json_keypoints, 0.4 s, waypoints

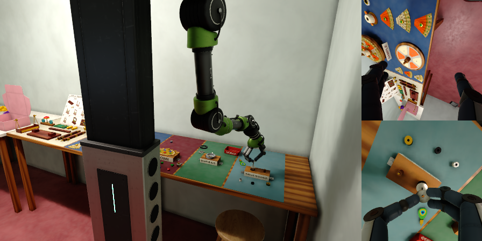R 473 -418 885, 0 0 -100, -60 80 0, 11, tips 0 -12 131, 12 16 131, -12 17 131. L 282 427 1048, 33 34 -88, -94 6 -33, 126, tips 0 75 145, 12 -74 147, -12 -74 147. Base. Camera -689 -454 1441, 89 36 -29, 38 -93 0
{"right": {"points": [472.7, -418.5, 1004.7, 481.9, -430.9, 884.7, 463.2, -405.6, 884.7], "thumb": [0.0, -12.1, 130.7], "index": [11.5, 16.1, 130.6], "middle": [-11.5, 16.7, 130.7]}, "left": {"points": [241.7, 386.2, 1153.2, 212.9, 432.0, 1023.6, 350.4, 422.9, 1072.1], "thumb": [0.0, 75.2, 145.4], "index": [11.5, -74.1, 146.5], "middle": [-11.5, -74.1, 146.5]}, "base": [0.0, 0.0, 0.000]}

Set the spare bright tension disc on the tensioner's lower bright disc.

{"right": {"points": [473.7, -420.2, 999.3, 479.5, -428.0, 879.3, 467.6, -412.0, 879.3], "thumb": [0.0, -6.6, 127.5], "index": [11.5, 12.5, 129.1], "middle": [-11.5, 13.2, 129.2]}, "left": {"points": [241.8, 385.8, 1153.3, 212.9, 431.7, 1023.7, 350.5, 422.5, 1072.2]}, "base": [-0.1, -0.1, 0.000]}
